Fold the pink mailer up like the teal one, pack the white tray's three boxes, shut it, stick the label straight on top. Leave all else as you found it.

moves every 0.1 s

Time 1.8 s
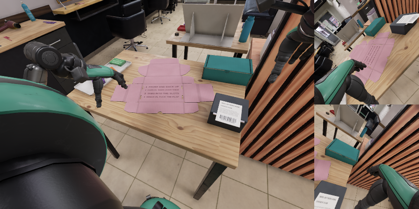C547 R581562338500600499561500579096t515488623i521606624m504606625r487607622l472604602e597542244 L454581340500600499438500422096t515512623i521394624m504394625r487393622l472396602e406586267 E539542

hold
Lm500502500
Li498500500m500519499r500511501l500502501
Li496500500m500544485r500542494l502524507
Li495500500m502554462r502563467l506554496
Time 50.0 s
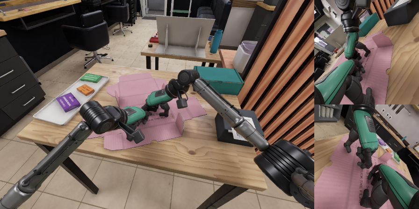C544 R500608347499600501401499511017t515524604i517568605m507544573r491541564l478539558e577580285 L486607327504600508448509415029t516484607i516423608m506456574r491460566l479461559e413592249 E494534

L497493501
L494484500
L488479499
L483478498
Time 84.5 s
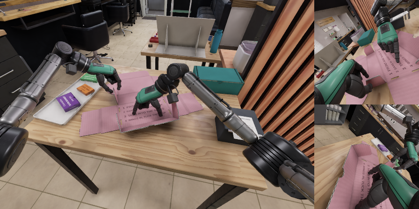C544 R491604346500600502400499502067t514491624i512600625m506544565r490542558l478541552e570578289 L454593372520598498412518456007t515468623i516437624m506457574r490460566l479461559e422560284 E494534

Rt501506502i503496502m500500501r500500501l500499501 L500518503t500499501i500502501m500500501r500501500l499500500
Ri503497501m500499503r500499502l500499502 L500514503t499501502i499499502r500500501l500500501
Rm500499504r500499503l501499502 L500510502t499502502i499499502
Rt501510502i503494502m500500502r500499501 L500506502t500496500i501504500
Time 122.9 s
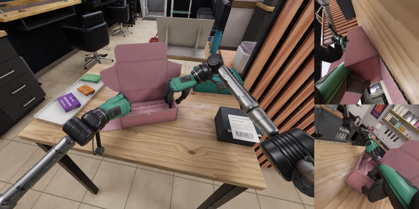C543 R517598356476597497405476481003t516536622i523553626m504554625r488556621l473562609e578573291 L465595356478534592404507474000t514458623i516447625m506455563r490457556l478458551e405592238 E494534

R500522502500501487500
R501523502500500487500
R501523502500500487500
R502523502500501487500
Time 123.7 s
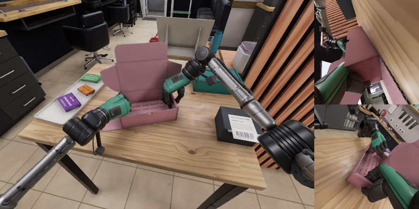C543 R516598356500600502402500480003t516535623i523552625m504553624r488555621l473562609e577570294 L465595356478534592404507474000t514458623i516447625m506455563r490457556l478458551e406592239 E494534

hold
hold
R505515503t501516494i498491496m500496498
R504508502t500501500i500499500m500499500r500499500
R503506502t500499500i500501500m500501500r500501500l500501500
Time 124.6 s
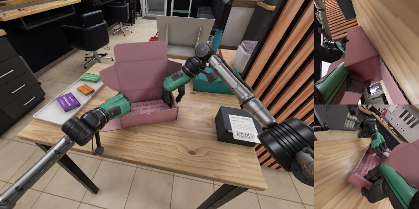C544 R517595355502600500402502480010t516532623i523556625m503557625r488557621l473564609e577569293 L465595355479534592404507475000t514458623i516447625m506455563r490457556l478458551e405592237 E494534

R500473502t500487501i499518499m500517500r500510500l500511500
R500472502t500490501m501513500r500510500
R498473501t499504501i497496500m501496501r500499500l499496500
R493480499t499507501i498492501m500493501r500496500
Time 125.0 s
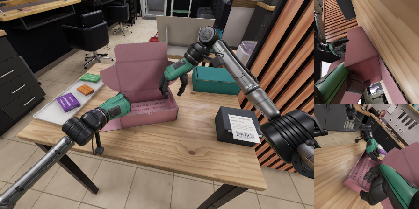C544 R516583355502600501402502481027t515525624i521567626m504566626r488564621l472570609e576564296 L465595355478534592404507475000t514458623i516447625m506455563r490457556l478458551e405592237 E494534

R487487498t500507500i499491500m500495500l500495500
R480495496499499500500t500506500m500496500r500498500l500495500
R476501494498498500500t500505499i500497499m500498499
R478508495498498500500t501513496i500493498m500495498
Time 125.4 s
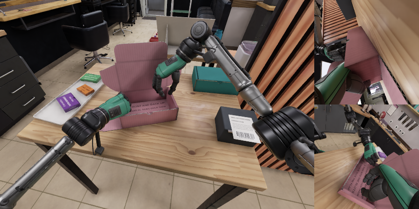C544 R508581352502600499402502479013t515533624i521560625m504561625r488561621l472564609e573563297 L465595355478534592404507475000t514458623i516447625m506455563r490457556l478458551e405592237 E494534

R484515497t500501500i500499500m500499500
R492526499t501507498i500497499m500498499
R497535500t500495502i500503501m500501501 Lt504476489i505525487
R500539501 L496514503t501492497i501509497
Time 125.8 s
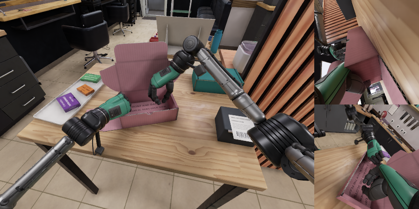C544 R505592351502600499402501478008t516536623i521559625m504560625r488561621l472563609e571567296 L465595355478534592404507475000t514459623i516447625m506455563r490457556l478458551e405592237 E494534

R499537502t499495502 L496513503t500501500i500499500
R499532502 L496512503t500501500i500499500
R499526501 L496511503t500499500i500501500
R500520501 L496509503t500499500i500500499
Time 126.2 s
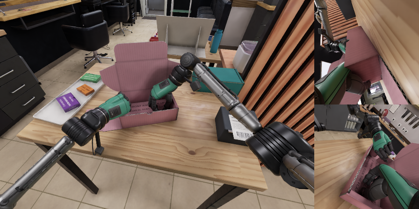C544 R505603351501600499402501478013t515533625i521560625m504560625r488561621l472563609e571572293 L465595355478533592404507474000t514461624i516445626m506455563r490457556l478458551e405592237 E494534

R500514501 L497508503t501501499i500498499
R500516501 L497505503t501509499i499491499m500500502r500501502l500501502
R500517501 L498500503t500505500i499495500m500499504l500501504
R501518501m500501500 L498489503t500508501i499493501m500500504r500502506l500501503
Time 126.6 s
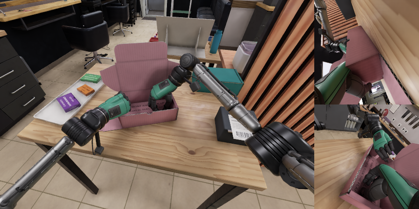C543 R505603351502600500402502478013t515532625i521560625m504560625r488561621l472563609e571572293 L464593355477531592404506474005t514467624i516439625m506455566r490458558l478460554e405592237 E494534

Rt499501500i500501501 L497476503501500500500t500510501i499491501m500502507r500501504l501502503
L494467499496499498500t501514500i500486500m500501506l501501503
L491466495490499496500t501512500i500488500m500500505r500500502l501501504
Rt499502499 L488474491486499494500m500500502r500500502l500500503
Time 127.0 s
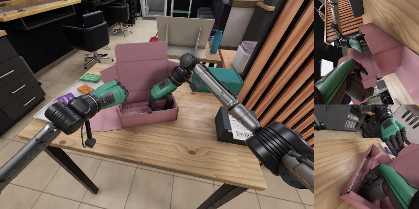C543 R505603351502600499402501478013t515532625i521559625m504561625r488561621l472563609e571572293 L462580353478539589404508473026t515481624i515425625m506456573r490459563l479461558e401587241 E494534

Ri500503500 L487484490484499493500t500504500m500500502r500500502
Rt499503499 L486489489484499493500r500500502e486485503
Ri500504501 L486490489483500493500l501500501e488486503
Rt500504499i500500501 L486490489483499492500e488485503
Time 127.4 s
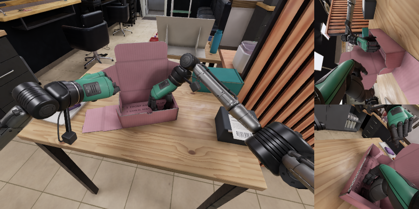C543 R505603351501600500402501478014t515532624i521560625m504561625r488561621l472563609e571572293 L456575346482561577405511470029t515484624i515423625m506456574r490459565l479461560e394580243 E494534

Rt500511497i500496499m500498499 L485490490483499492500r500501501e489485503
Rt501518495i499493498m500496499 L485490490483499493500
Rt501519494i499492498 L486490490484499493500
Rt501512496 L486490490484499493500
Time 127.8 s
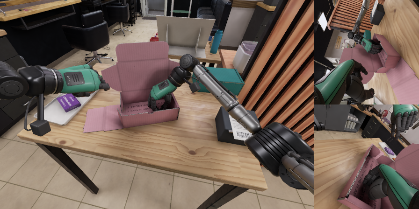C544 R504604351501600499402500478000t515544621i521553622m504555623r488561621l472563609e571573293 L451571340489578561407514465029t515484624i515423625m506456574r490460566l479461560e390574244 E494534

Rt501504499i500499500m500501501 L486490490483499492500
Rt501501500i500501501m500502501 L486491490484499493500
Rt500498501i500503502m500503502 L488492491486499494500
Rt500495502i500504502 L491494494488500495500
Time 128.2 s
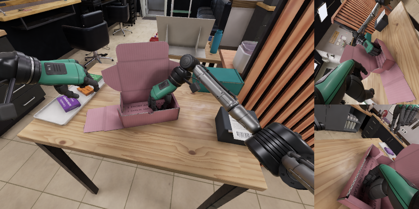C544 R504604351500600499402500478000t515544621i521553622m504555623r488561621l472563609e571573293 L445567334496590543409515461029t515484624i515423625m506456574r490460566l479461560e388570245 E494534

Rt500494502i500505502m500504502 L493496496491500496500
Rt500493502
Ri500505502
Rt500492503
Rt500495502
Rt500496502i500504502
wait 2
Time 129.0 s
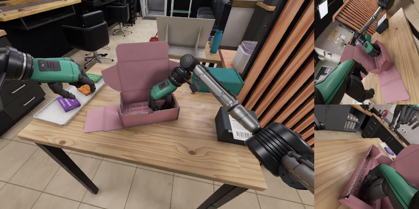C544 R505604351500600499402500478000t515543621i521554623m504556623r488561621l472563609e571573293 L444567332499592538410515460029t515484624i515423625m506456574r490460566l479461560e387569245 E494534

L501500502
Rt500495502
hold
Rt500494502i500504502
hold
Li500498500
Lt500507501i500491501
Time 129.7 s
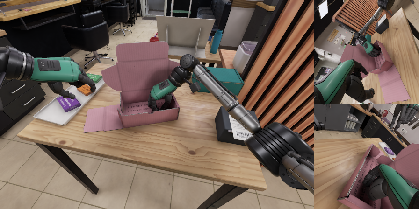C544 R505604351500600499402500478000t515542621i521554623m504556623r488561621l472563609e571573293 L444566332499592538410515460030t515484624i515422626m506456574r490460566l479461560e387569246 E494534

Lt500517502i500481501
Lt500524500i500477499
Lt500520497i500482497
Lt500512497
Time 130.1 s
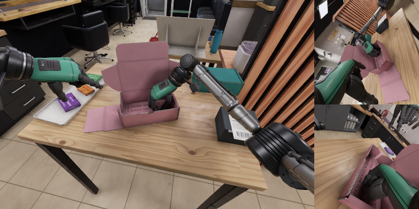C544 R505604351500600499402500478000t515542621i521554623m504556623r488561621l472563609e571573293 L444566332499592538410515460068t515509624i515396624m506456574r490460566l479461560e387569246 E494534

hold
hold
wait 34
L495509507494499498500t500492502i500502501
L490518512489499497500t500487502i500507502
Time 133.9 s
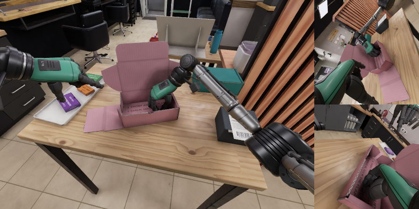C544 R505604351500600499402500478000t515542621i521554623m504556623r488561621l472563609e571573293 L443567333499593535410515459070t515511623i515395624m506456574r490460566l479461560e388569246 E494534

L486526517485499495500t500485500i500511501
L484531519483499495500t500488496i500513500
L483538519483499495500t500490490i500511494
L486545516485499496500t501489484i500511487
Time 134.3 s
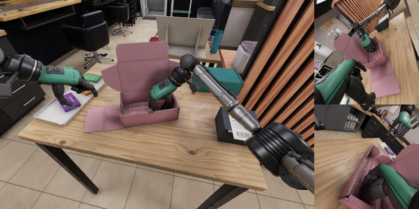C544 R505604351500600499402500478000t515542621i521554623m504556623r488561621l472563609e571573293 L437580338506599513411512455043t515492620i515412624m506456574r490460566l479461560e391570252 E494534

L491549511490499497500t501493488i501511484
L496549506495499499500t500496492i500503492
L499541503t500498497i501503495
L500531502t500496499i500503500m500500499l500500499
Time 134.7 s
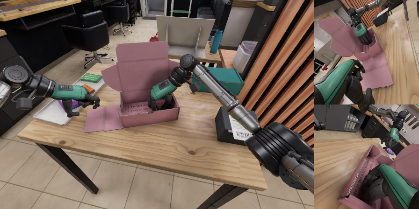C544 R505604351500600499402500478000t515542621i521554623m504556623r488561621l472563609e571573293 L435599341509599504412510453031t516484607i516421610m506456574r490460566l479461560e394575251 E494534

L500517502t500499500i500501498m500501500l500500499
Lt500497499i500503498m500500499
Lt500501500i500500499m500500501l500500501
Li500499500
Lt500502500
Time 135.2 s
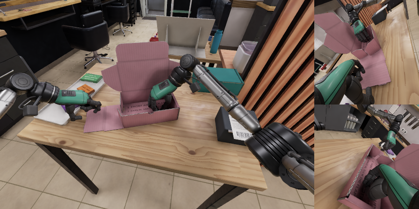C544 R505604351500600499402500478000t515542621i521554623m504556623r488561621l472563609e571573293 L435603341509599504412510453029t516483607i516423608m506456575r490460566l478461560e395576250 E494534

hold
L500502502
L500509502
L500515502
L502515502
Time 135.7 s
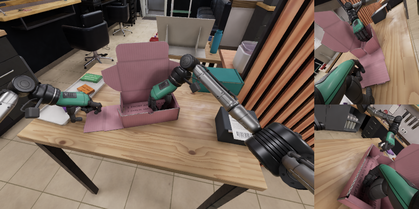C544 R505604351500600499402500478000t515542621i521554623m504556623r488561621l472563609e571573293 L434606341509599504412510453029t516483607i516423608m506456575r490460566l478461560e395577250 E494534

L503510502
L506505503
L508503504
L508503504
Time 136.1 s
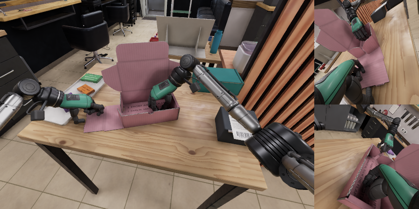C543 R505604351500600499402500478000t515542621i521554623m504556623r488561621l472563609e571573293 L436608341509600504412510453029t516483607i516423608m506456575r490460566l478461560e396578250 E494534

L506503503
hold
hold
hold
L503501502t501499500
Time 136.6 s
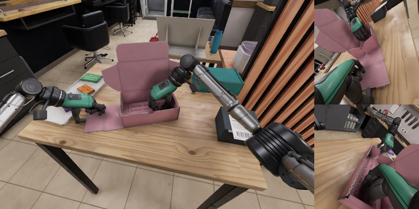C543 R505604351501600499402500478000t515542621i521554623m504556623r488561621l472563609e571573293 L437607342509600504412510453030t515484607i516423608m506456575r490460566l478461560e397578251 E494534

L502499502
L502494502
Rt500496502 L503490502t501498499
L505486503
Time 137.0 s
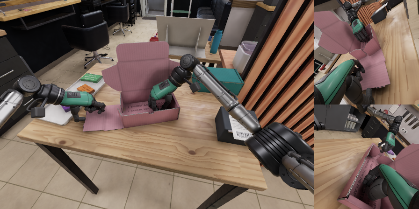C544 R505604351501600499402501478000t515542621i521553623m504556623r488561621l472563609e571573293 L438604341509600504412510453030t516484607i516423608m506456575r490460566l478461560e396577251 E494534

L508485503
L512483504
Rt500495502 L515483505
L517486505t501497499
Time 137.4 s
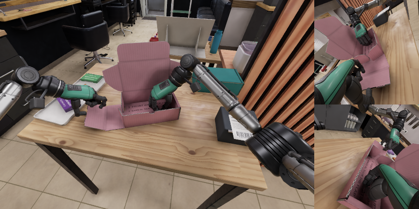C543 R505604352501600500402501478000t515541621i521553623m504556623r488561621l472563609e571572293 L441597342509600505412510453030t516484607i516423608m506456575r490460566l478461560e397575254 E494534

Rt500495502i500505502 L518489505
L516492505t501497499
L513496505
L503502502t502498499
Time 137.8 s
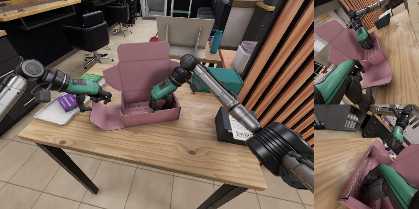C543 R505604352501600500402501478000t515541621i520553623m504557623r488561621l472563609e571572293 L446593343508600504412510453028t516482606i516423608m506456575r490460566l478461560e398575257 E494534

L491507500
L482511498
L479512497t501500500
L480511497t501501500
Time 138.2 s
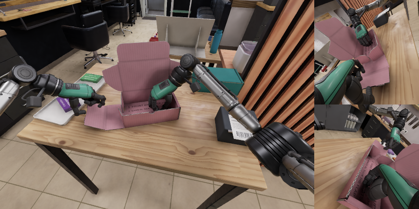C544 R505604351501600500402501478000t515541621i520553623m504557623r488561621l472563609e571572293 L439597341509599504412510453027t517481606i516423608m506456575r490460566l478461560e396575254 E494534

L483509499t500502500
L490506500t499502501
hold
hold
hold
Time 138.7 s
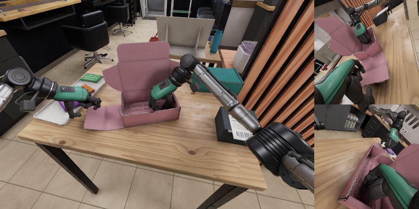C544 R505604352501600500402501478000t515541621i520553623m504557623r488561621l472563609e571572293 L435599341509599504412510453029t516483607i516423608m506456575r490460566l478461560e395575251 E494534

L502514503502500495500
L505525504505500490500
L509522504507500486500
L514508505507500485500
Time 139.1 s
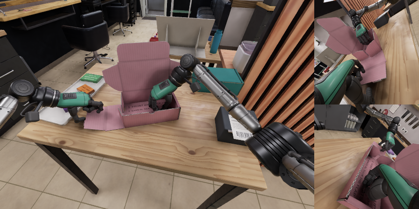C544 R505604352501600500402501478000t515541621i520553623m504557623r488561621l472563609e571572293 L438605342521597511414524454029t516483607i516423608m506456575r490460566l478461560e397580248 E494534

L519496505507502486500
L523490506506504487500
L525490506506504488500
L524491506505505489500
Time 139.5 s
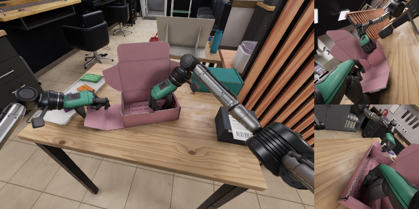C544 R505604352501600500402501478000t515541621i520553623m504557623r488561621l472563609e571572293 L448601344540590518419544461029t516484607i516423608m506456575r490460566l478461560e401585247 E494534

L518487504503506494500t499500500
L512481503501507498500
L513477503499507499500
L516475504499507499500t500499499
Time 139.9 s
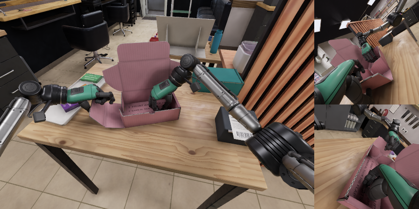C544 R505604352501600500402501478000t515541621i520553623m504556623r488561621l472563609e571572293 L454593344547587517419550470030t515484607i516423608m506456575r490460566l478461560e404584252 E494534

L521476506499507500500
L525480506499507500500t501498499
L527486507500505500500l501500500
L525492507
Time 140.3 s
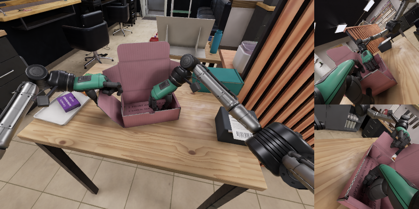C544 R505604352501600500402501478000t515541621i520553623m504556623r488561621l472563609e571572293 L463584346548587513416550478030t516484607i516423608m506456575r490460566l479461560e407581260 E494534

L520497506
L512499505
L501497502499499501500l500501500
L490493500
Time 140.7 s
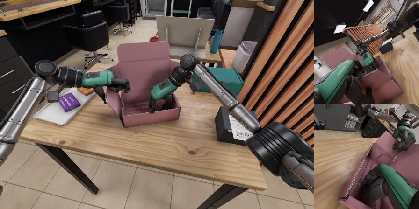C544 R505604351501600500402501478000t515541621i520553623m504557623r488561621l472563609e571572293 L468582346547587512416549478029t516483607i516423608m506456575r490460566l479461560e409581262 E494534

L478491498499500501500
L469492495e483492493
L462498494
L460501493t499502502i499498502
